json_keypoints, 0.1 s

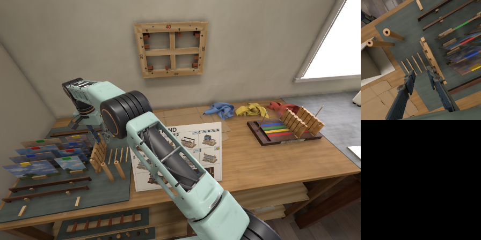R 559 426 169, 0 0 -100, 21 98 0, 36. Base. Camera 3 123 745, 74 -11 -67, -15 -99 0
{"arm": {"points": [558.4, 426.7, 289.4, 552.8, 398.5, 169.5, 564.4, 453.7, 169.3]}, "base": [0.0, 0.0, 0.000]}

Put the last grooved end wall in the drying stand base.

{"arm": {"points": [535.7, 463.4, 283.1, 535.3, 435.8, 162.9, 536.6, 492.2, 163.2]}, "base": [0.0, -0.2, 0.000]}
